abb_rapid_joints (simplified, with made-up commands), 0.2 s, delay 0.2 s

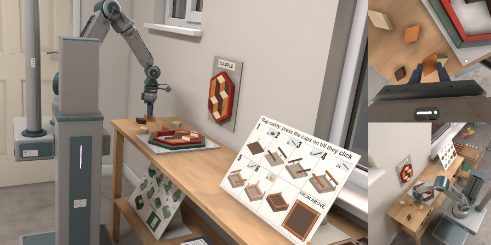R joints 47 31 -28 119 32 34 21, 222 -414 91, 6 -3 -100, -87 48 -7, 38. Torso joints 482. Base. Camera -1525 225 585, 87 -42 -27, -41 -91 9
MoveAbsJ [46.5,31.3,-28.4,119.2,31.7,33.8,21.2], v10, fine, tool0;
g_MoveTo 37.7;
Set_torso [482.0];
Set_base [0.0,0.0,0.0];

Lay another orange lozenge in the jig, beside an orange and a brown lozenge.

MoveAbsJ [63.9,32.3,-21.9,115.0,30.5,36.4,-5.6], v400, fine, tool0;
g_MoveTo 29.1;
Set_base [-0.1,0.0,0.0];
